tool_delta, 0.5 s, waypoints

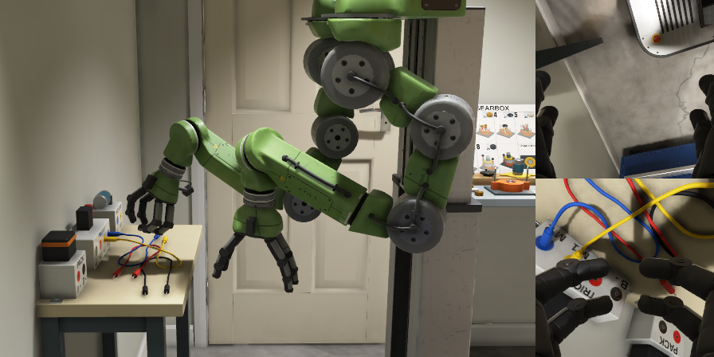R -300 468 1526, -47 88 -3, 63 32 -71, 22, tips 19 -19 131, 18 19 130, -18 19 130, -18 -19 130. L -21 473 1235, -4 100 9, 95 7 -32, 126, tips 18 74 147, 18 -74 147, -18 -74 147, -18 74 147. Base. Camera 550, 0 22 98, 100 -1 0

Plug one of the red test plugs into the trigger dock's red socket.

R470580489490491433499t500500500i500500500m500500500r500499501 L500500500 B500500500
